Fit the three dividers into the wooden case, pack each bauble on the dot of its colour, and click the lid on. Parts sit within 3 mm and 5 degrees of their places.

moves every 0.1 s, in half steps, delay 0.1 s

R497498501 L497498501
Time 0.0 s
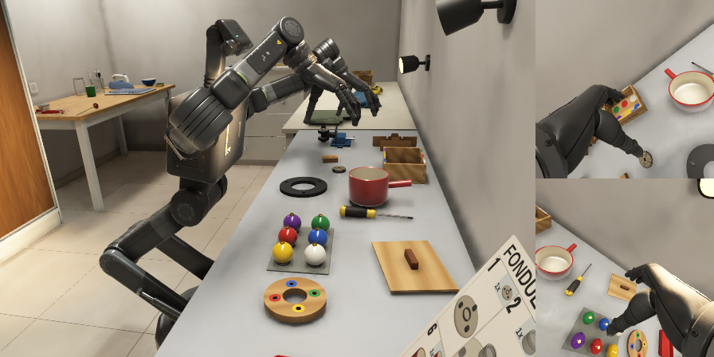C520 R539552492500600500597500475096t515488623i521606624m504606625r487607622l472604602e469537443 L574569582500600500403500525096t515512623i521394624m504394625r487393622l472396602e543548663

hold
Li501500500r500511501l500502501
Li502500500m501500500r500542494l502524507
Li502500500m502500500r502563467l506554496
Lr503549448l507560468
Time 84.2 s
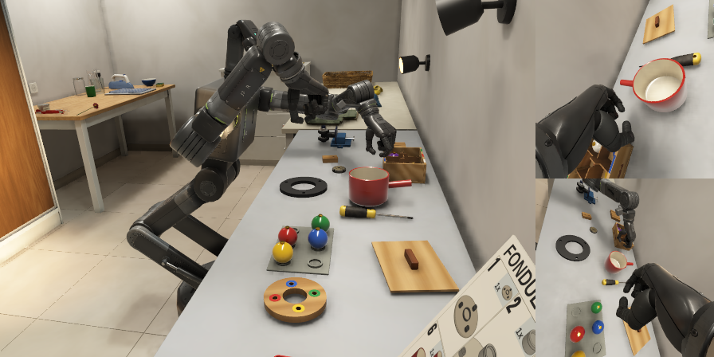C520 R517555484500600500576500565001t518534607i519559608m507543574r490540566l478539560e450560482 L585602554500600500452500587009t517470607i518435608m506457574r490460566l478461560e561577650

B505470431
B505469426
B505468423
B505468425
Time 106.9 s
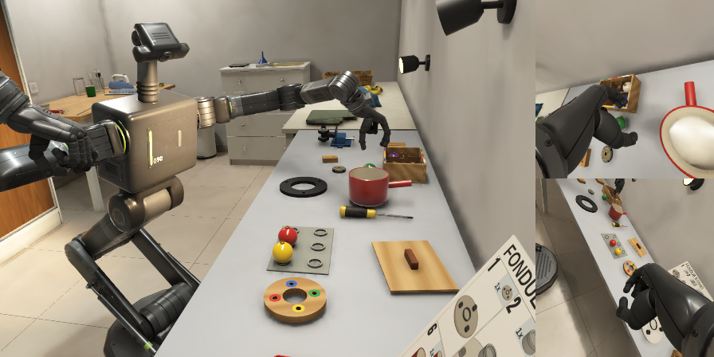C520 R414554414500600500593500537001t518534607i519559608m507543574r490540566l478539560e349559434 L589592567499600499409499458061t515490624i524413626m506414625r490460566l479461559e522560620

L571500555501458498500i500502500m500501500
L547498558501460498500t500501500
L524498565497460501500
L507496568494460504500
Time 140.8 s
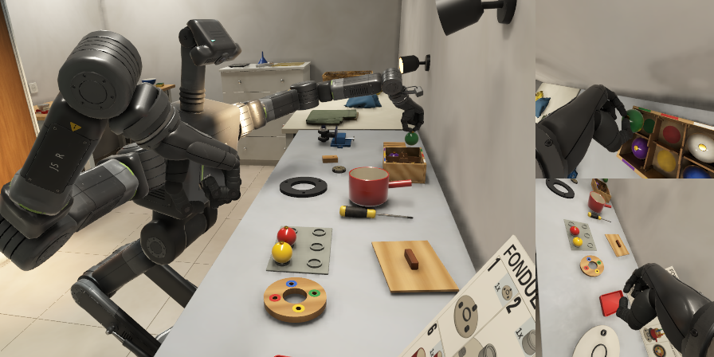C520 R481555371500600500585500553001t518534607i519559608m507543574r490540566l478539560e414560378 L631596611500600500414500448000t518466607i519446608m507456565r489458558l478459553e533558618

L498528508483500494500
L497534510483500494500
L500532504491500496500
L500542500
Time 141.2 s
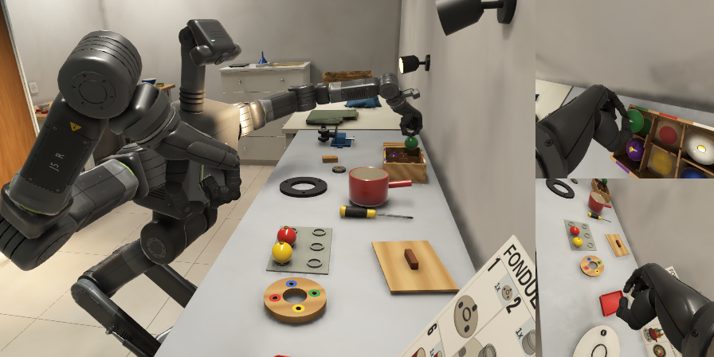C520 R481554371500600500585500553001t518534607i519559608m507543574r490540566l478539560e414560378 L631602612503600491414498448000t518466607i519446608m507456565r489458558l478459553e531560620

L498556499
L498558499
L497550501
L497534501
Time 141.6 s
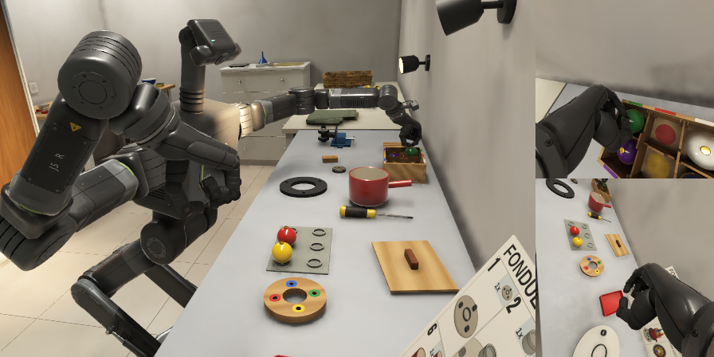C520 R481555371500600500585500553001t518534607i519559608m507543574r490540566l478539560e414560378 L631613611503600491415498448000t518466607i519446608m507456565r489458558l478459553e531563621

L497522501
L498510499
L498506499
hold
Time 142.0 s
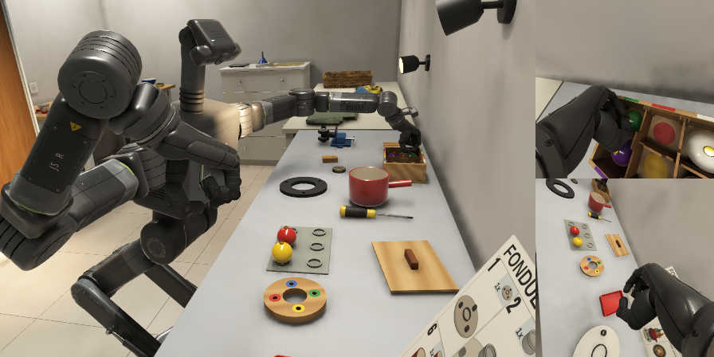C520 R481554371500600500585500553001t518534607i519559608m507543574r490540566l478539560e414560378 L631617611503600491415498448000t518466607i519446608m507456565r489458558l478459553e531564621

hold
hold
Lt500498499i500502499
Lt500499500i500501500
Lt500501500i500499500
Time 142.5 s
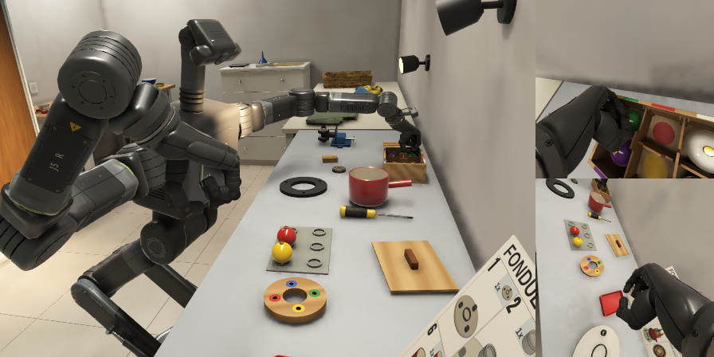C520 R481555371500600500585500553001t518534607i519559608m507543574r490540566l478539560e414560378 L631617611503600491415498448000t517466607i519446608m507456565r489458558l478459553e531564621

Lt500502500i500498500
hold
Lt500499500i499496500m500501504r500500502l500500502
L497494501m500501505r500500503
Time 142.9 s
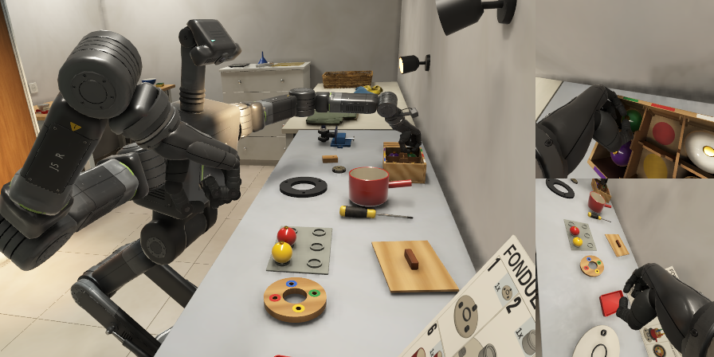C520 R481555371500600500585500553001t518534607i519559608m507543574r490540566l478539560e414560378 L631617611503600491414498448002t517467607i519444608m507456566r490458559l478459553e531564621

L497490501i499496500m500500504r500500502
L497482501r500500502l500500501
L497472501l501501502
L498462499i500501500m500500502r500500502l501501503e500486500
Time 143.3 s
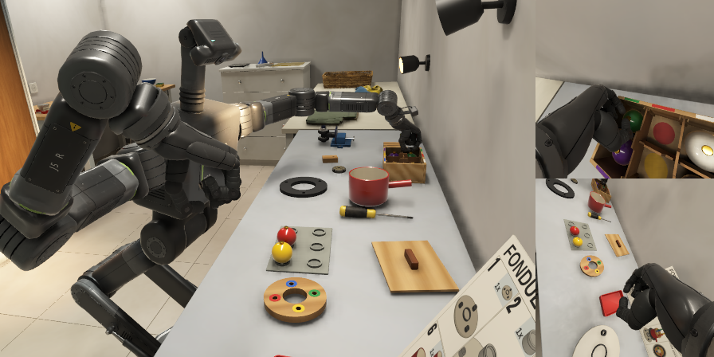C520 R481555371500600500585500553001t518534607i519559608m507543574r490540566l478539560e414560378 L631615611503600491415498448002t518466607i518440608m507456570r490458561l478459555e531564621

L496452498r500500502l501501503e500482500
L491446487500508500500t500499500m500500502r500500502
L482444469503518499500m500500502r500500502
L473454451504528500500m500500502l500500501
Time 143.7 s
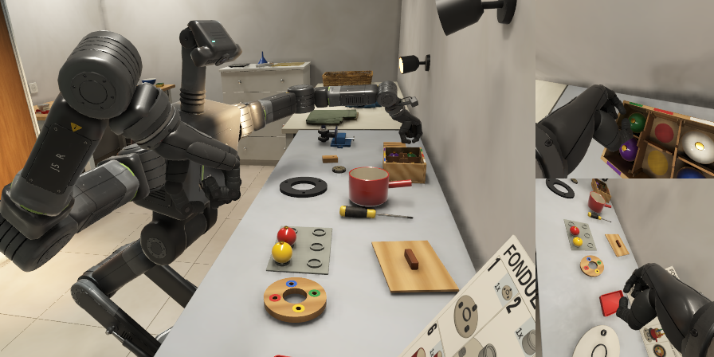C520 R481555371500600500585500553001t518534607i519559608m507543574r490540566l478539560e414560378 L630606610503600491413498451001t518465607i518441608m507457572r490459564l478461559e530561621

L465474439504534500500m500500502r500501501
L463488431504540500500
L461498430504540500500r500501501
L462498428504540500500l501500500
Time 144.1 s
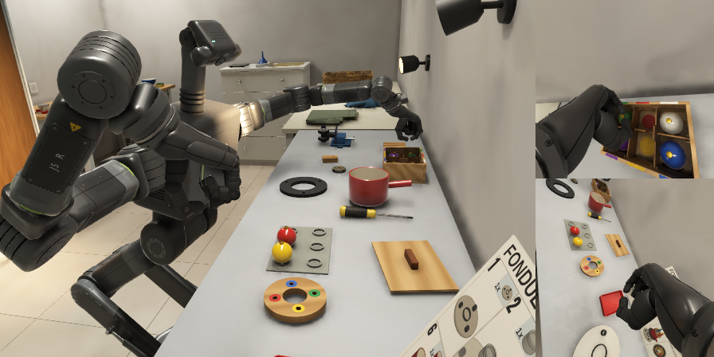C520 R481554371500600500585500553001t518534607i519559608m507543574r490540566l478539560e414560378 L624601598501600494404500472001t518465607i518441608m507457574r490459565l478461559e527561624

L460498427504540500500
L458496426504540500500
L456498425504540502500e493496505
L454498426502540501500e493494505
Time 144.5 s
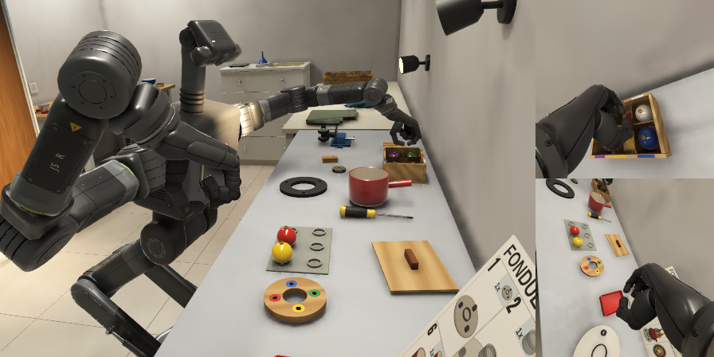C520 R481555371500600500585500553001t518534607i519559608m507543574r490540566l478539560e414560378 L616601584500600497400500499001t518465607i518441608m507457574r490460566l479461559e524562626

L452498425503540499500
L448498424503540499500
L445498420502540501500
L443498421500540500500
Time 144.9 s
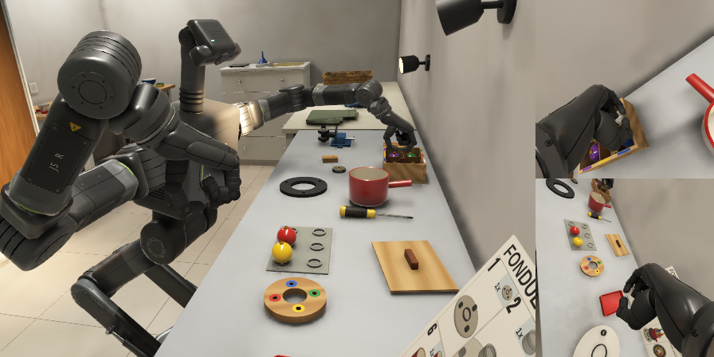C520 R481555371500600500585500553001t518534607i519559608m507543574r490540566l478539560e414560378 L606601569500600500403500526001t518465607i518441608m507457574r490460566l479461559e523562627

L439498419500540500500
L436496420500540500500
L434496417499540502500
L430498415499540502500
